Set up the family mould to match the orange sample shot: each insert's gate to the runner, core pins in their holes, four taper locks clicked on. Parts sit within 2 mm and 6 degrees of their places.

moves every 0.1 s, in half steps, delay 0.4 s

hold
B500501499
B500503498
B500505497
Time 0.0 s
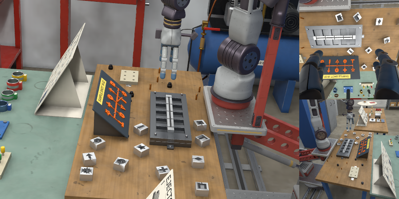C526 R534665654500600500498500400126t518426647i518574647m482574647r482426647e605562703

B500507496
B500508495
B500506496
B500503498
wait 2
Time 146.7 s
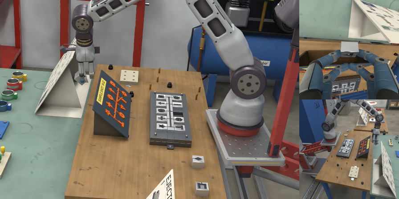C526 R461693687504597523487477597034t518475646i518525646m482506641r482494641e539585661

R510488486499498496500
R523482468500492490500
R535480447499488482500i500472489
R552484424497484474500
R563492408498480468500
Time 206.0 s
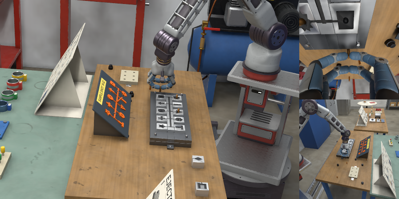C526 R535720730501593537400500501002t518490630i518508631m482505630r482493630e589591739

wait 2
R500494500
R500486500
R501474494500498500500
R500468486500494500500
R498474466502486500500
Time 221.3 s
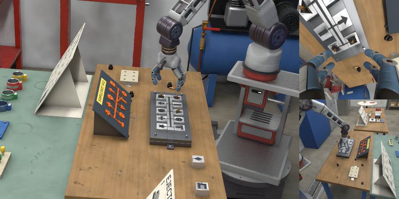C526 R543709717509598515415500552080t518449647i518545646m482545646r482453647e597583744

R530532570498574511500t500509489i500490499m500490499r500510498
R524528557499558508500t500510493r500510499
R514520536501538506500t500508497i500495500m500495500r500506500
R507510519501520504500t500507499i500495500m500495500r500505500
R501504506502508502500t500505499r500504500
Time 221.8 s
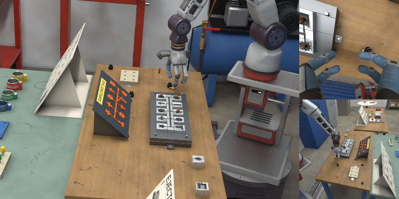C526 R553717740505600501482500598048t518463638i518528631m482528631r482471631e601577758

R500500502t500506500m500498500
Rt500505500
Rt500505500
Rt500501499i500497499m500497499r500503499
Ri500501500m500499500r500500499
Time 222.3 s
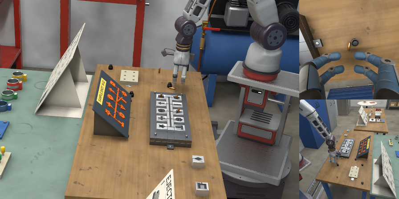C526 R557722749500600500514500599026t518476631i518518631m482518631r482481631e601576762

Rt500501500i500501500m500501500r500499500
Rm500501500
Rt500500501i500502500m500502500r500498500
R500494500t500496500i500505500m500505500r500495500
R500486500500498500500t500492500i500508500m500509500r500492500
R503466493500486498500t500490501i500510500m500511500r500489500
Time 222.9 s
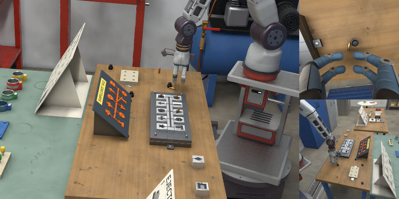C526 R557722749500600500514500599020t518481630i518517631m482517630r482483630e601576762

R506446487499468494500t500489502i500511502m500511502r500488502
R508434478500446490500t500489506i500512506m500511506r500488506
R511434470502426486500t500489510i500511510m500512511r500489511
R512450465504420485500t500491511i500508511m500511512r500490512
R509470468505426485500i500507508
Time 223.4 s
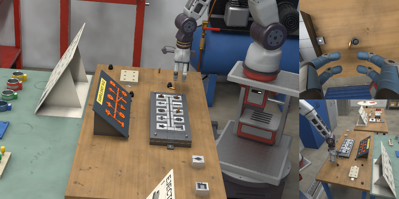C526 R557717748501600500507500600038t518473631i518527631m482527631r482473631e604575763

R506488477504448489500t500497504
R502498487503472495500t500497502
R501500496502488498500t501500500i500500501
hold
Rt500501499
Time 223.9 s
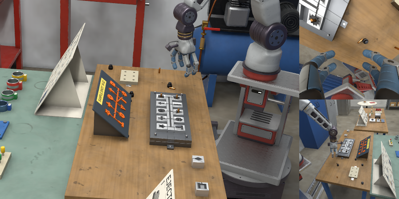C526 R560704740511599508446500584068t518458645i518542644m482543644r482457644e612571761

hold
Rt500499500
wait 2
Rt500503496i500497496m500497496r500503496
R500500502498504500500t500506492i500494492m500493492r500506492
R499502504498514502500t500509488i500491488m500491488r500509488
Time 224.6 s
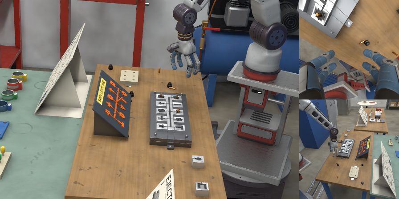C526 R560704740512599509439500579070t519457645i518543645m482543645r482457645e611572759

R497508509499528504500t500510490i500491489m500490490r500509490
R496522515497550507500t500508494i500490493m500491494r500510494
R494536521495570509500i500490497m500490497r500510497
R490550526496584513500t500503499i500490499m500491499r500509499
R488558526498588514500t500503499i500495499m500494499
R490556522500578512500t500506500i500495500m500495500r500505500
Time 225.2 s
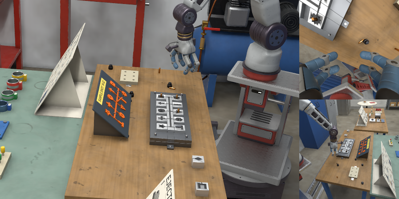C526 R560705741511599506452500587046t519469632i518531632m482531632r482469632e611571760

R491548516502562510500i500496500m500495500r500504500
R493532509501540506500t500504500
R497518505501520504500t500504500m500498500r500502500
Rt500504500
R500502500t500500499i500498499m500498499r500502499
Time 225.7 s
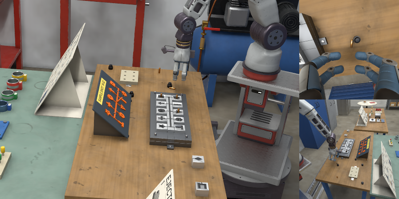C526 R557718747502600499522500598028t519476631i518520630m482520631r482480631e604574762

Rt500501498i500495498m500496498r500505498
Rt499500500i500499500m500499500r500501500
Rt500503499i500498499m500498499r500502499
Rt500502501i500502501m500502501r500497501
Ri500502501m500502501
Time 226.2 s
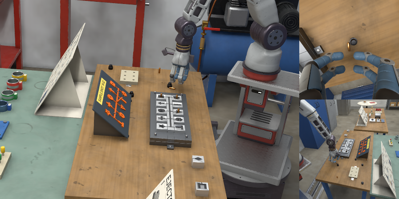C526 R556722748500600500535500594021t519480630i518517630m482517630r482483630e601576761

Rt500500501r500498501
hold
R500504502500496500500
R502512502500490500500
R504520501500488500500
R503524504500488500500
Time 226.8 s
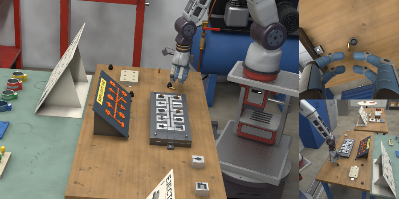C526 R556722748500600500535500594018t518483631i518517630m482517630r482483630e601576761

R503528504500490500500
R500530502
R500526500500498500500
R500518500
R500508500
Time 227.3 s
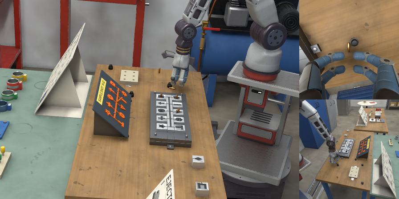C526 R557726748500600500528500596018t518483631i518517630m482517631r482483631e598578761

R500504500
hold
hold
hold
hold
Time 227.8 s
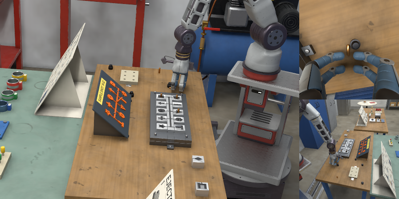C526 R557731748500600500525500597018t518483631i518517630m482517631r482483631e593581759

R500502500
R500504500
R500504500
R500502500
R500502500
R500502500
R500504500
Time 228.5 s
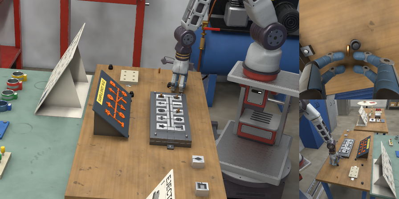C526 R557732748500600500525500597018t518483631i518517630m482517631r482483631e593582759

hold
R500502500
R500502500
R500504500
hold
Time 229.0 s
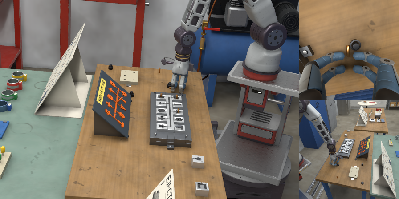C526 R557733748500600500525500597018t518483631i518517630m482517631r482483631e592582759

R500502500
R500504500
Rm500501500
R500500500
hold
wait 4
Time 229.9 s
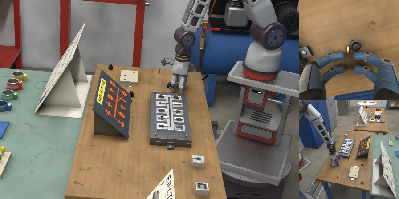C526 R557733748500600500525500597018t518482631i518517630m482518630r482483631e592583759

Rt500503500i500497500m500497500r500503500
Rt500505500i500495500m500495500r500505500
Rt500505500
R500502500t500504500i500495500m500495500r500505500
Rt500503500i500495500m500495500r500505500
Rt500503500i500495500r500505500
Rt500503500i500495500m500496500r500505500
Rt500498500i500501500m500495500r500505500
hold
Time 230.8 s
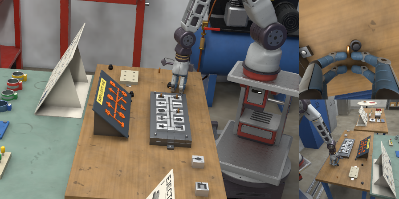C526 R557733748500600500525500597007t518488630i518511630m482512630r482488630e592583759

Rt500502499i500497499m500499499r500501499
Rt500505498i500493497m500496497r500504497
hold
R500500500
Rr500504498
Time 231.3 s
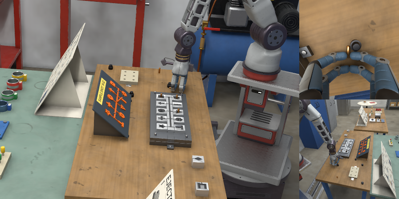C526 R557733748500600500525500597006t518488631i518510631m482507631r482494631e592583759

hold
hold
R500498500
R500494500
R500490500
R500486500
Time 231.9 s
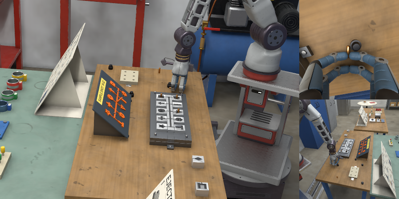C526 R557733748500600500525500597002t518490630i518508630m482507630r482494630e592583759

R500480500
R500478500
R500486500
hold
hold
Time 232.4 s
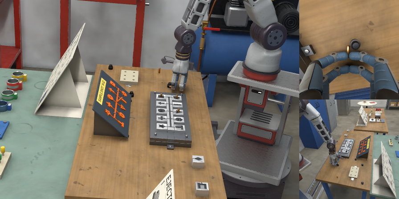C526 R557731748500600500525500597002t518490630i518508630m482507630r482494630e593581759

hold
R500494500
R502484498500500498500
R505466491499498494500
R507450483498496486500
R513442467494494477500
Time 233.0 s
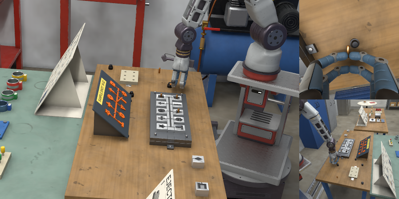C526 R557728748500600500525500597002t518490630i518508630m482507630r482494630e596580760

R518446452492490467500
R522462441491488461500
R523480435492488455500
R523492433492488453500
R523498433492488453500
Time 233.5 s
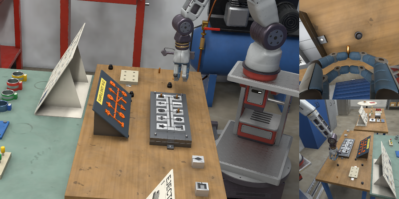C526 R560717743512599497522500598002t518490630i518508630m482507630r482494630e602576761

R523504433494488452500
R523512435496486454500
R520524442497488460500
R516534451496492466500
R510538466498496476500
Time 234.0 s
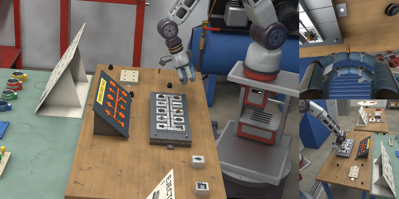C526 R567712726551586495511500599002t518490630i518508630m482507630r482494630e593583753

R507534483500498486500
R505522493499498494500
R502512498
R500506500
hold
